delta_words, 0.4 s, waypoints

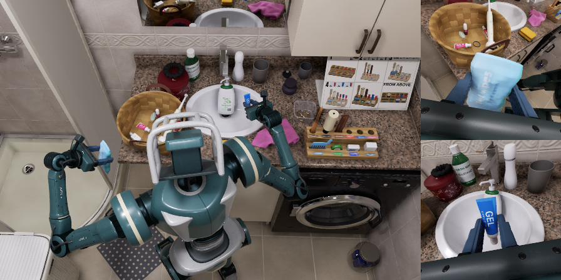R 148 1290 1023, -38 50 78, 90 0 43, 25. L -439 1240 736, 60 62 50, 64 0 -77, 61. Base. Camera 2327, -2 84 54, 100 2 0

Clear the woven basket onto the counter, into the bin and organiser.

R right 141 down 2 near 80 tipaway 3 cw 12 tipleft 1 close 4 L right 0 close 2 B500500500
